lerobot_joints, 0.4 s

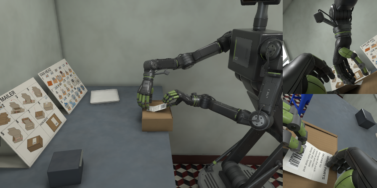R joints 64 6 -53 50 65 -70 -33, 608 -14 94, -5 -10 -99, 45 89 -11, 51, tips 15 14 124, 23 80 125, 4 80 125, -12 80 122, -27 82 109. L joints 11 13 -52 98 -82 -53 93, 518 29 118, 89 -1 -45, -45 -2 -89, 24, tips 16 -25 125, 21 -63 125, 3 -65 125, -12 -63 121, -27 -64 109. Torso joints 454. Base. Camera 757 1133 605, -9 -93 -36, -99 10 -2
{"right_j1.pos": 63.7, "right_j2.pos": 6.5, "right_j3.pos": -52.7, "right_j4.pos": 50.3, "right_j5.pos": 64.6, "right_j6.pos": -70.0, "right_j7.pos": -32.7, "right_grip.pos": 53, "right_thumb_x.pos": 14.7, "right_thumb_y.pos": 14.1, "right_thumb_z.pos": 124.1, "right_index_x.pos": 22.6, "right_index_y.pos": 79.7, "right_index_z.pos": 125.3, "right_middle_x.pos": 3.8, "right_middle_y.pos": 79.9, "right_middle_z.pos": 125.2, "right_ring_x.pos": -12.3, "right_ring_y.pos": 80.2, "right_ring_z.pos": 122.0, "right_little_x.pos": -27.3, "right_little_y.pos": 82.0, "right_little_z.pos": 109.0, "left_j1.pos": 11.4, "left_j2.pos": 12.9, "left_j3.pos": -52.4, "left_j4.pos": 98.1, "left_j5.pos": -82.3, "left_j6.pos": -53.2, "left_j7.pos": 93.3, "left_grip.pos": 25, "left_thumb_x.pos": 16.1, "left_thumb_y.pos": -25.0, "left_thumb_z.pos": 125.0, "left_index_x.pos": 21.1, "left_index_y.pos": -63.2, "left_index_z.pos": 124.9, "left_middle_x.pos": 3.4, "left_middle_y.pos": -64.9, "left_middle_z.pos": 125.0, "left_ring_x.pos": -12.1, "left_ring_y.pos": -62.9, "left_ring_z.pos": 121.4, "left_little_x.pos": -27.3, "left_little_y.pos": -64.4, "left_little_z.pos": 109.5, "t1.pos": 453.9, "forward.pos": 0.0, "left.pos": 0.0, "turn_left.pos": 0.0}

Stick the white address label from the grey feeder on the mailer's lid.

{"right_j1.pos": 63.8, "right_j2.pos": 5.8, "right_j3.pos": -53.2, "right_j4.pos": 48.1, "right_j5.pos": 64.1, "right_j6.pos": -69.8, "right_j7.pos": -33.2, "right_grip.pos": 57, "right_thumb_x.pos": 15.2, "right_thumb_y.pos": 15.0, "right_thumb_z.pos": 124.7, "right_index_x.pos": 21.3, "right_index_y.pos": 83.2, "right_index_z.pos": 125.3, "right_middle_x.pos": 3.3, "right_middle_y.pos": 83.2, "right_middle_z.pos": 126.2, "right_ring_x.pos": -12.4, "right_ring_y.pos": 80.0, "right_ring_z.pos": 122.0, "right_little_x.pos": -27.3, "right_little_y.pos": 82.8, "right_little_z.pos": 108.8, "left_j1.pos": 9.9, "left_j2.pos": 21.5, "left_j3.pos": -50.7, "left_j4.pos": 111.8, "left_j5.pos": -54.8, "left_j6.pos": -47.1, "left_j7.pos": 73.7, "left_grip.pos": 25, "left_thumb_x.pos": 14.0, "left_thumb_y.pos": -25.8, "left_thumb_z.pos": 122.2, "left_index_x.pos": 21.1, "left_index_y.pos": -64.9, "left_index_z.pos": 125.1, "left_middle_x.pos": 3.5, "left_middle_y.pos": -65.5, "left_middle_z.pos": 125.0, "left_ring_x.pos": -12.1, "left_ring_y.pos": -65.8, "left_ring_z.pos": 121.8, "left_little_x.pos": -27.4, "left_little_y.pos": -67.6, "left_little_z.pos": 109.5, "t1.pos": 453.8, "forward.pos": -0.1, "left.pos": -0.1, "turn_left.pos": 0.0}
